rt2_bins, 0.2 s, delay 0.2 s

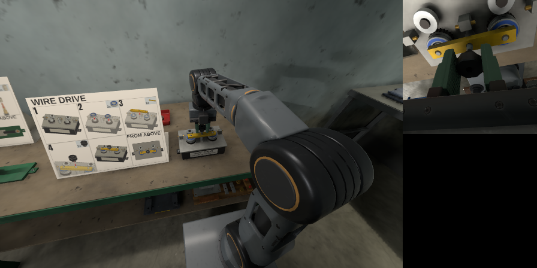R 422 66 130, 0 1 -100, -10 -99 -1, 29. Base. Camera 21 150 483, 71 -14 -69, -20 -98 0

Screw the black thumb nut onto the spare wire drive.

0 128 128 126 128 128 128 255 128 128 128
